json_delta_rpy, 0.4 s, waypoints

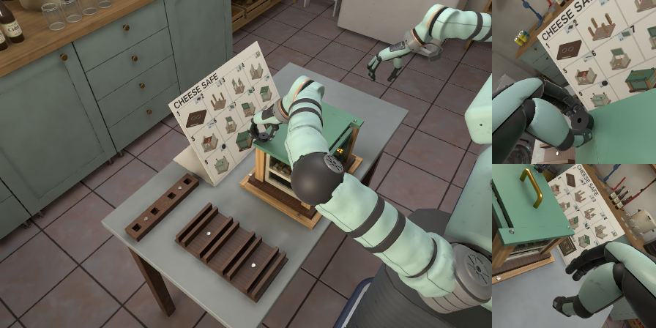R 455 -292 276, 0 0 -100, 91 42 0, 34, tips 13 16 104, 20 63 106, 6 63 105. L 626 71 214, 3 -4 -100, -90 -43 -1, 20, tips 12 -22 104, 20 -55 106, 6 -54 105. Base. Camera 231 660 917, 40 -52 -76, -79 -61 0

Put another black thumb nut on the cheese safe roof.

{"right": {"position": {"x": -0.1, "y": 0.0, "z": 0.0}, "grip": 0.43, "thumb": {"thumb_x": 0.1, "thumb_y": -0.2, "thumb_z": 0.0}, "middle": {"middle_x": 0.0, "middle_y": 0.2, "middle_z": 0.0}}, "left": {"position": {"x": 0.3, "y": 0.5, "z": -0.4}, "rotation": {"roll": 0.1, "pitch": 0.1, "yaw": -17.9}, "grip": 0.06, "thumb": {"thumb_x": 1.9, "thumb_y": -13.5, "thumb_z": -3.6}, "index": {"index_x": -1.2, "index_y": 8.5, "index_z": -2.5}, "middle": {"middle_x": -0.1, "middle_y": 4.5, "middle_z": -1.5}}}
